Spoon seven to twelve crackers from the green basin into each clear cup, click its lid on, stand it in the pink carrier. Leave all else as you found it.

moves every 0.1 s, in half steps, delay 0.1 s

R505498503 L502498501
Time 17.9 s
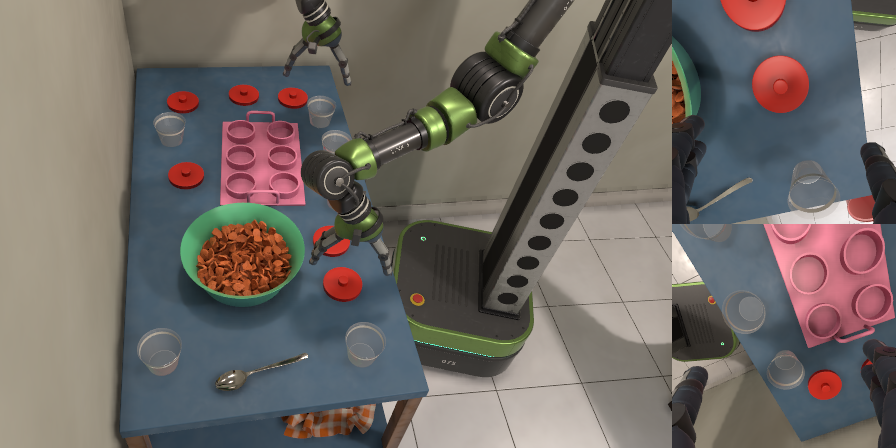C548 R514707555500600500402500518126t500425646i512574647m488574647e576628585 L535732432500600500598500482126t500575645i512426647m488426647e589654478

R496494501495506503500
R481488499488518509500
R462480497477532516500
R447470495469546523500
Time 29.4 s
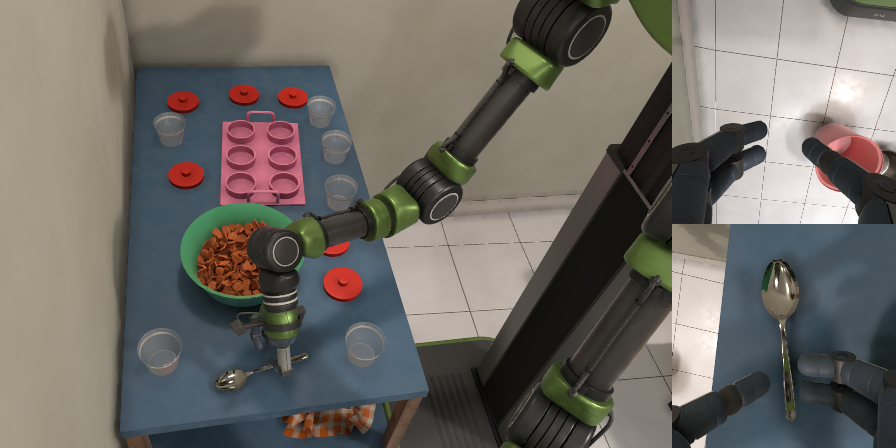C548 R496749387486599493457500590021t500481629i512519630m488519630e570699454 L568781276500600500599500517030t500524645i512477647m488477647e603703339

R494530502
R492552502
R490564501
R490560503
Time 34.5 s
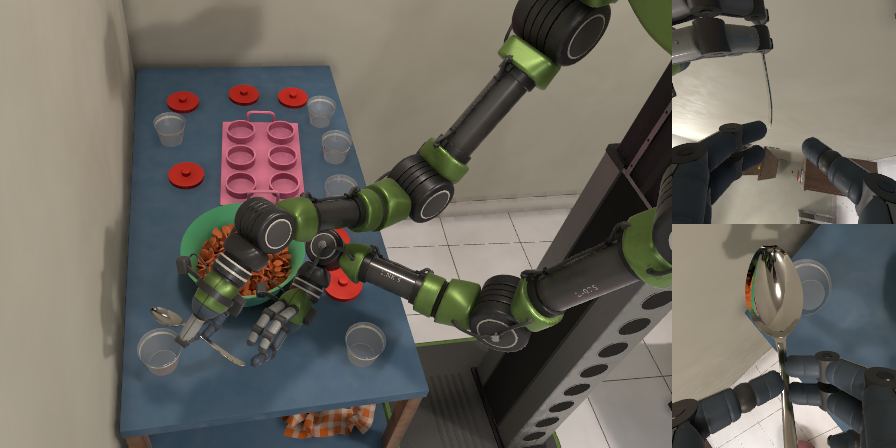C548 R466722380467593483543531584000t500492628i512509630m488509630e564694450 L492728380451484414492599486030t500524645i512477647m488477647e597706389

hold
hold
hold
R502498499
hold
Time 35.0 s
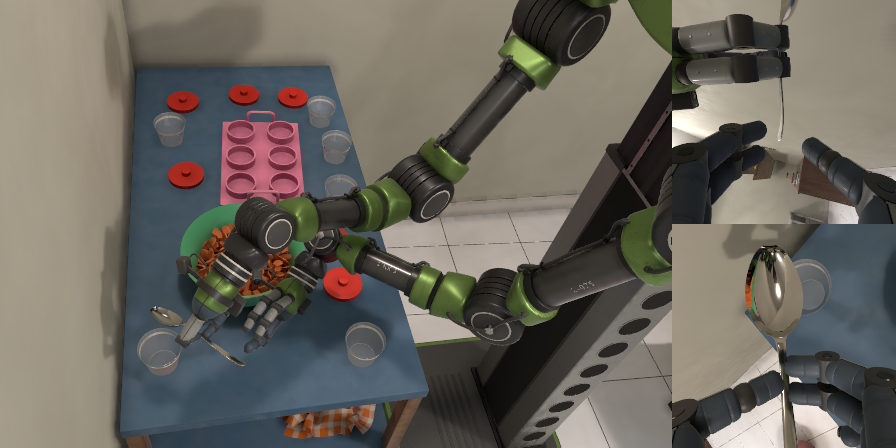C548 R466722379467593483543531584000t500492628i512509630m488509630e564694450 L490726383450483415487598488030t500524645i512477647m488477647e595704392

L502498499
Rt500514491i500485489m500485490
R502498499 L501498498
hold
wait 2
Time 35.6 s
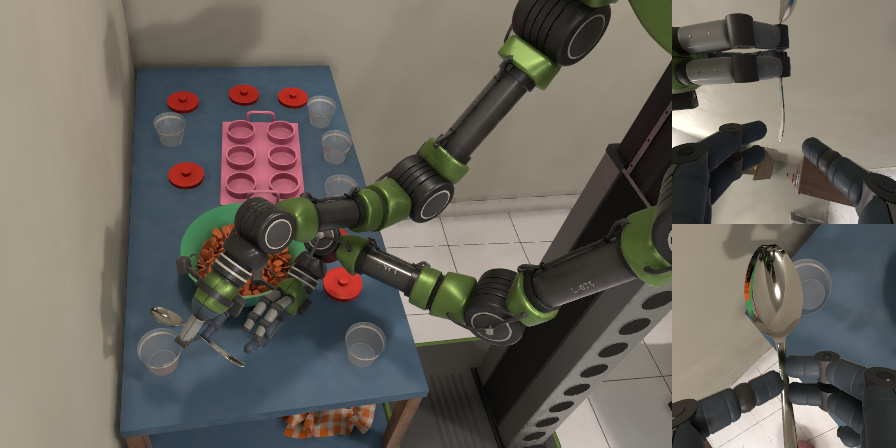C548 R466722379467593483543531584000t500492628i512508630m488509630e564694450 L490726383450483415487598488030t500524645i512477647m488477647e595704392

L494496485t500496500i500504500m500504500
R504498499 L484492469t500494499i500505499m500505499
L476490455t500497500i500503500m500503500
L473488451t500494498i500506498m500506498
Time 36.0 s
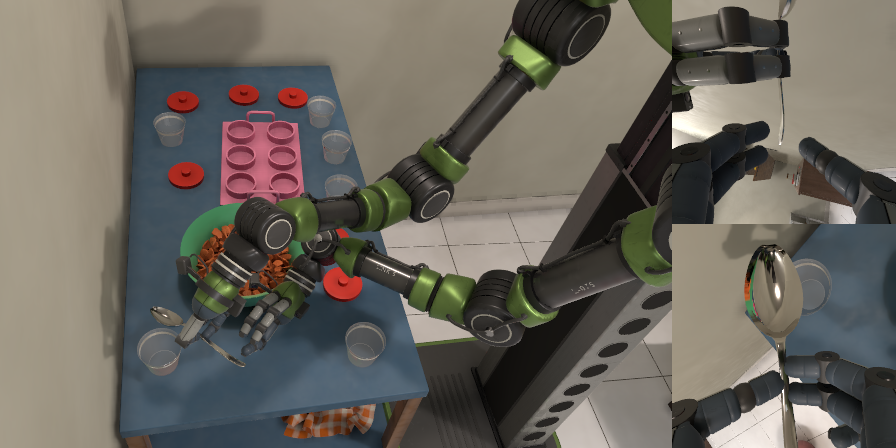C548 R466722379467593483543531584000t500491628i512508630m488509630e564694450 L488725380450483415487598488023t500520645i512480646m488480646e595704391

R502498499 L473490453t500501500i500500501m500500501
L475490459i500499500m500499500
L484492471t500502501i500498501m500498501
Lt500501501
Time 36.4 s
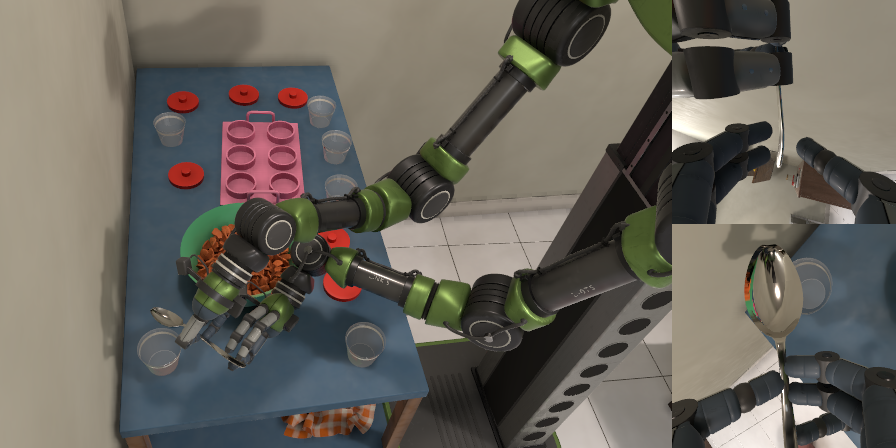C548 R466722379467593483543531584000t500491628i512508630m488509630e564694450 L484724372450483415487598488022t500520645i512481647m488481647e593704389

hold
L502498499499500502500t500497500i500504500m500504500
Lt500495500i500505500m500505500
Li500505500m500505500
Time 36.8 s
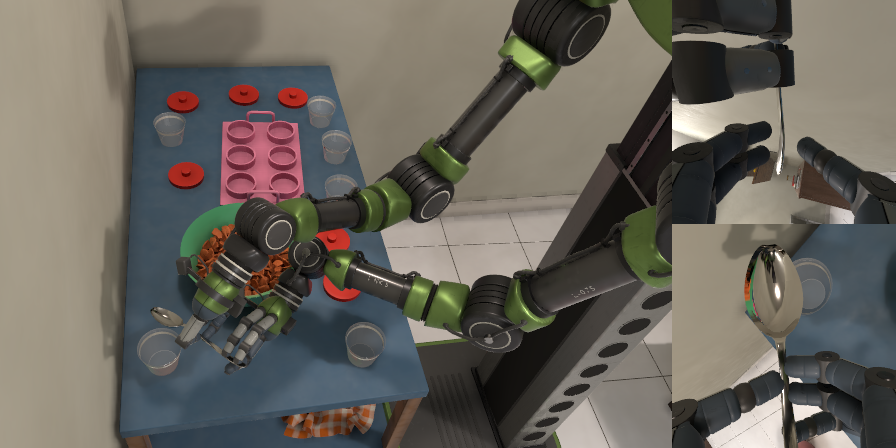C548 R466722379467593483543531584000t500491628i512508630m488509630e564694450 L483724371450482415486598488020t500519645i512482647m488482647e592704388

Lt500496500i500505500m500505500
L502500501t500495500i500505500m500505500
Li500505500m500505500
Lt500495500i500506500m500506500
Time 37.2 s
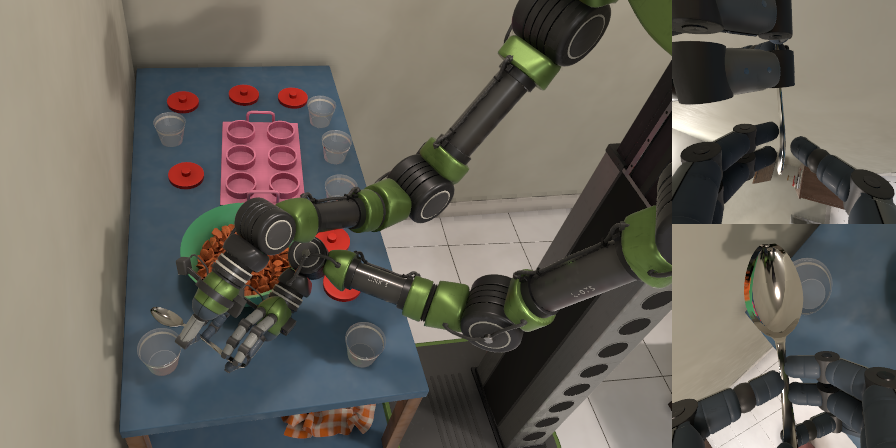C548 R466722379467593483543531584000t500491628i512508629m488509630e564694450 L483724371451482415486598487009t500513645i512488647m488488647e592704388

Lt500495500i500506500m500506500
Lt500495500i500501499m500506499
Lt500496498i500505498m500504498
Lt500485492i500514493m500512494
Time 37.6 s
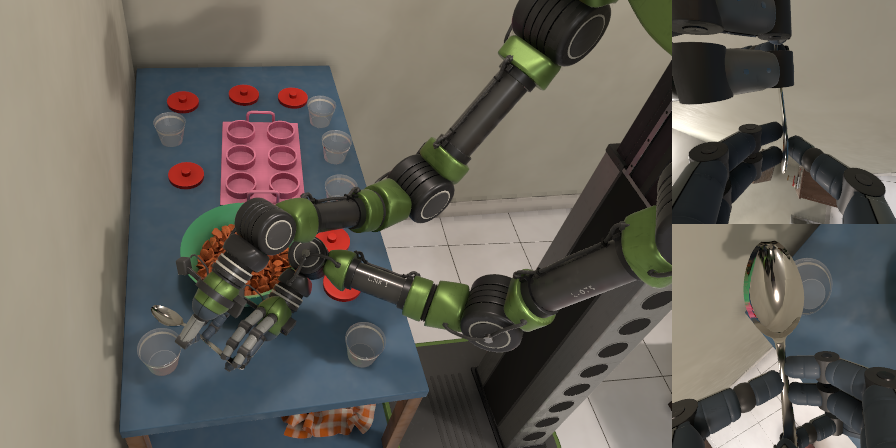C548 R466722379467593483543531584000t500491628i512508629m488509630e564694450 L483724371451482415486598487001t500510646i512490647m488493647e592704388

Lt500475484i500523488m500520489
Lt500473482i500525486m500522487
Li500524487m500522488
Lt500475484
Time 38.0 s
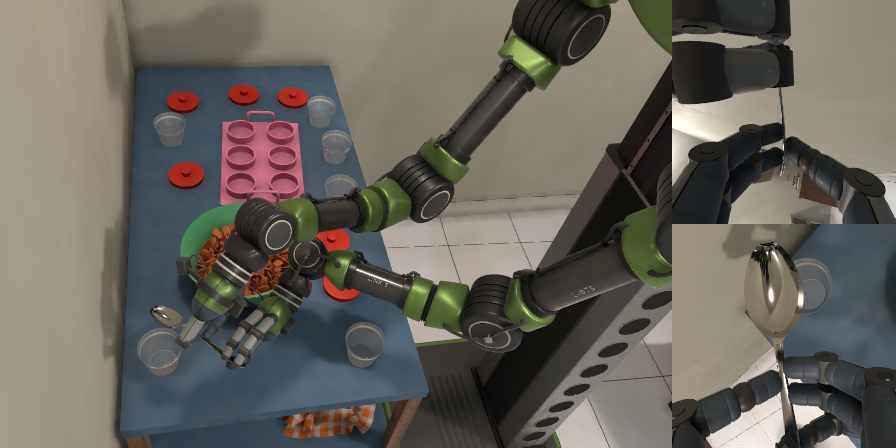C548 R466722379467593483543531584000t500491629i512507628m488509629e564694450 L483724371451482415486598487000t500507643i512492646m488494646e592704388

Ri500487492m500485491 Lt500476485i500525487
Rt500512491i500492498m500491496 Lt500478487i500528485
hold
hold
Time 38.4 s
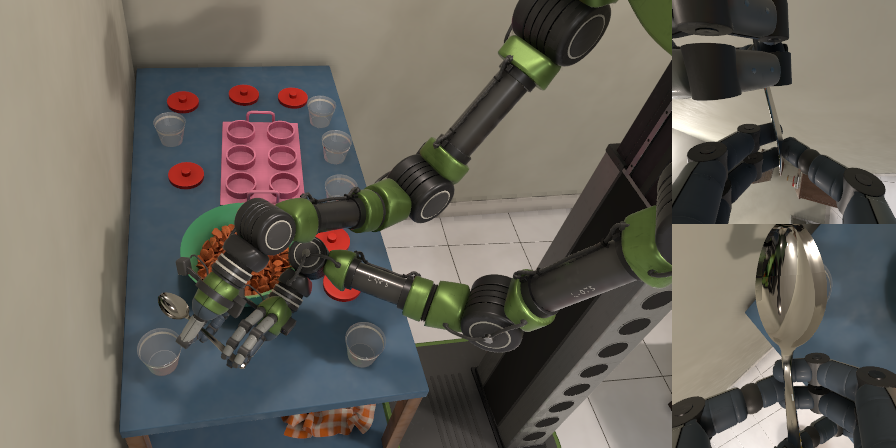C548 R466722379467593483543531584000t500498625i512501625m488502626e564694450 L483724371451482415486598487000t500505642i512490647m488494646e592704388

Rt500509493i500495498m500494497
Rt500497499i500506502m500504501
Rt500484503i500514503m500514503
Rt500483503i500519504m500520503 Li500528484m500523487
Rt500482504i500518503m500518502
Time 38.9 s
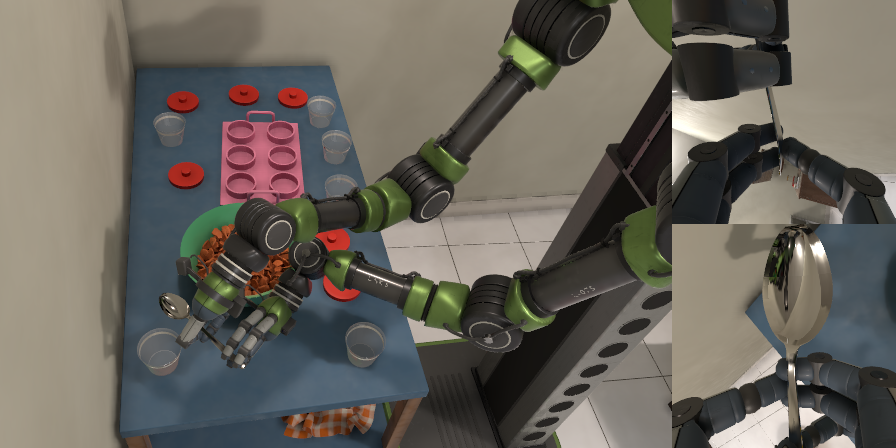C548 R466722379467593483543531584000t500494626i512505627m488506628e564694450 L483724371450482415486598487000t500505642i512491647m488494646e592704388

Rm500514501
Rm500506500
Rm500501500
R505490503 Lt500479488i500526485m500525486
